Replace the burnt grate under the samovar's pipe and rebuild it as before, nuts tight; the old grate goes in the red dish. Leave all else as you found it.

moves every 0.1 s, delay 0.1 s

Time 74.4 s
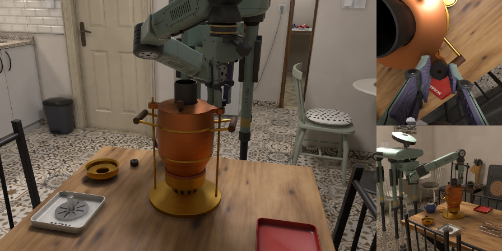C521 R524556453500600500576500565026e473530519

R499499501500438500500
R499499501500438500500e500499500
R499499500500439501500
R499499500500439501500e501497501
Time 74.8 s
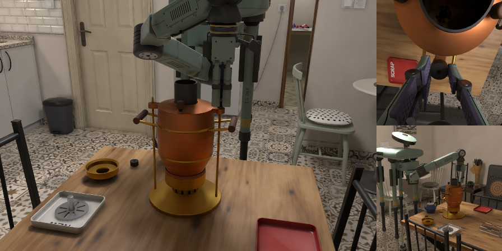C521 R524556453500600500496500600026e473531519

R499499500500439500500e500497502
R499499500500438500500
R499499500500438500500e500499501
R499499500500439500500
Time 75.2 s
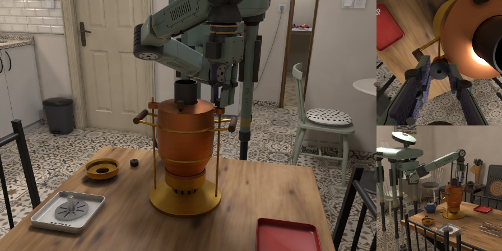C521 R524556454500600500419500559026e473531519

R499499500499439500500e499503499
R499499500499442500511e499497502
R500499499500463500500
R500499500500485500500
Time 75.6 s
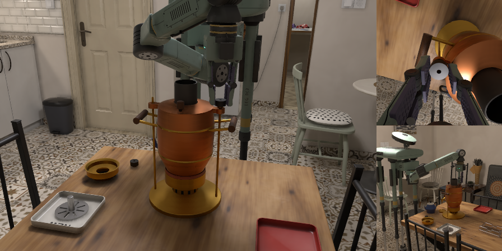C521 R523555454500600500402500478032e473530519

hold
R500501500500504500500
R500500500500525500500
R500500500500547500500
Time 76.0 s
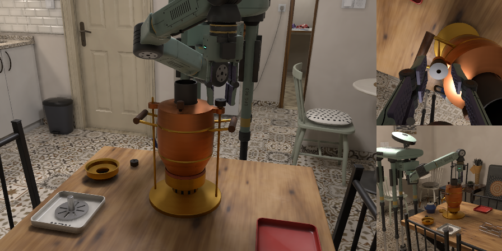C521 R523556454500600500401500489037e473530520

R500500500500559500500e501484509
R500500500500561500500
R500500500500562500500
R500500500500563500500
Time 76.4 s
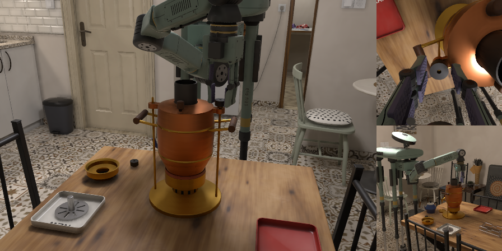C521 R523556454500600500427500569037e473523523

R500500500500562500500e501494504
R500500500500562500500e500499502
R500501500500562499500e499502500
R500500500500562500500e500499501
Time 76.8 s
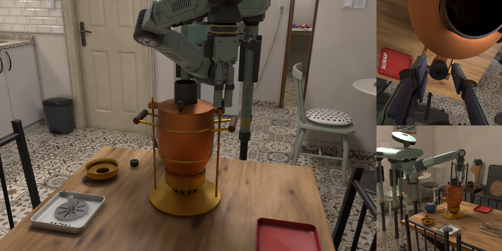C521 R523556454500600500509500600037e474521524

R500500500500561500500e499501500
R500500500500562500500e500499501
R500500500500562500500e499501500
R500500500500562500500e500499501
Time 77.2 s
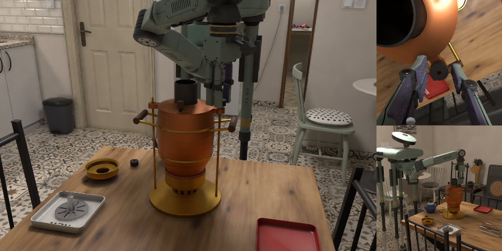C521 R523556454500600500576500564037e474521524

R500500500500562500500e500500500
R499500500500562500500e499502499
R500500500500561500500e500501499
R500501500500562500500e500501499
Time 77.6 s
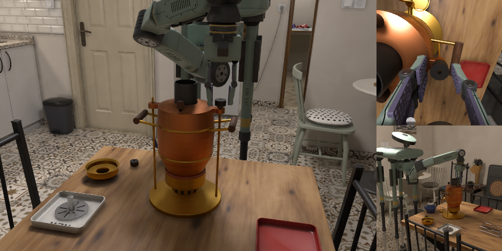C521 R523556454500600500598500481037e474521524

R500500500500563500500e501499500
R500500500500561500500e500500499
R500500500500562500500e501498500
R500500500500562500500e500500499
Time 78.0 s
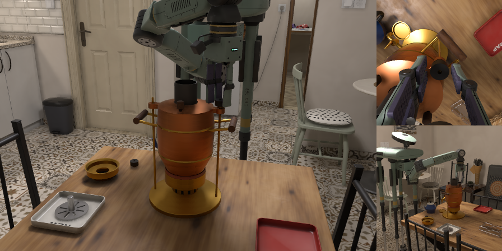C521 R523556454500600500535500406037e474521524

R500500500500561500500e501499500
R500500500500558500500
R500500500500537500500
R500499500500514500500
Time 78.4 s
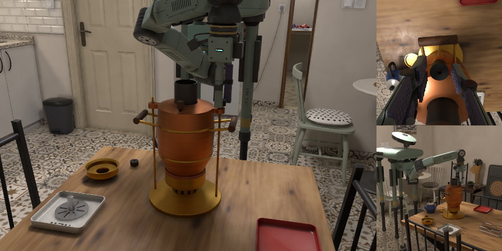C521 R523556454500600500462500408037e474519526

hold
hold
R500500500500499500481
hold
